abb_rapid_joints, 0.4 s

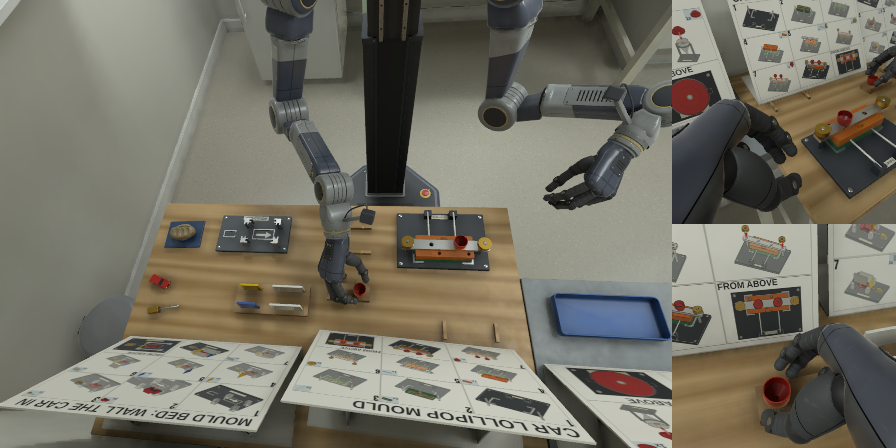R joints 32 17 -59 86 -7 -51 78, 566 -75 861, 29 48 -83, 85 -52 0, 42, tips 15 18 125, 24 75 125, 6 75 125, -10 40 66, -21 40 60. L joints 52 18 5 95 60 -114 -33, 377 337 972, -1 -59 -81, -97 21 -15, 16, tips 15 -31 124, 23 -62 125, 7 -62 125, -10 -40 66, -21 -39 60. Torso joints 647. Base. Camera 805 -30 1647, -45 -12 -88, -7 99 -10
T_ROB_R: MoveAbsJ [31.6,17.3,-58.8,86.4,-6.8,-51.0,77.6], vmax, fine, tool0;
T_ROB_R: g_MoveTo 41.7;
T_ROB_R: Set_thumb [14.9,18.5,124.9];
T_ROB_R: Set_index [23.7,75.3,125.5];
T_ROB_R: Set_middle [6.2,75.1,125.3];
T_ROB_R: Set_ring [-9.7,40.0,65.8];
T_ROB_R: Set_little [-21.1,39.5,59.7];
T_ROB_L: MoveAbsJ [52.4,18.4,4.7,95.2,60.4,-113.8,-33.1], vmax, fine, tool0;
T_ROB_L: g_MoveTo 16.1;
T_ROB_L: Set_thumb [14.8,-31.3,124.3];
T_ROB_L: Set_index [23.4,-62.5,125.5];
T_ROB_L: Set_middle [6.7,-62.4,125.2];
T_ROB_L: Set_ring [-10.0,-40.4,66.3];
T_ROB_L: Set_little [-21.1,-39.3,59.5];
Set_torso [647.0];
Set_base [0.0,0.0,0.0];

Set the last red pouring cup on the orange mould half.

T_ROB_R: MoveAbsJ [31.5,17.2,-58.7,86.1,-7.0,-50.7,77.7], vmax, fine, tool0;
T_ROB_R: g_MoveTo 30.7;
T_ROB_R: Set_thumb [14.9,25.5,124.9];
T_ROB_R: Set_index [23.6,70.3,125.5];
T_ROB_R: Set_middle [6.2,70.1,125.3];
T_ROB_R: Set_ring [-9.8,40.0,66.0];
T_ROB_R: Set_little [-20.8,39.5,59.7];
T_ROB_L: g_MoveTo 16.2;
T_ROB_L: Set_thumb [14.8,-31.2,124.3];
T_ROB_L: Set_ring [-10.1,-40.4,66.4];
T_ROB_L: Set_little [-21.6,-39.0,59.6];
Set_base [0.1,0.0,0.0];
